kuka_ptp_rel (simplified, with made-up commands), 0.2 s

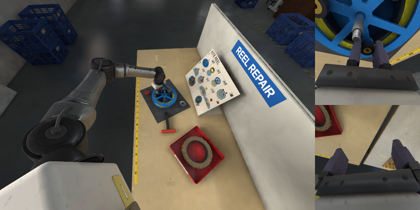R joints 104 72 -94 125 99 -95 53, 400 -340 361, 0 0 -100, 0 -100 0, 94. L joints 62 60 -86 81 79 -69 112, 520 453 70, 0 0 -100, -100 2 0, 27. Torso joints 408. Head 52 60. Camera 200 53 740, 30 39 -87, 79 -61 0

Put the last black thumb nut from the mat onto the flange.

L: PTP_REL {A1 0.47, A2 -0.03, A3 -0.63, A4 -0.19, A5 0.20, A6 0.13, A7 -25.27}
L: GRIP(0.1)
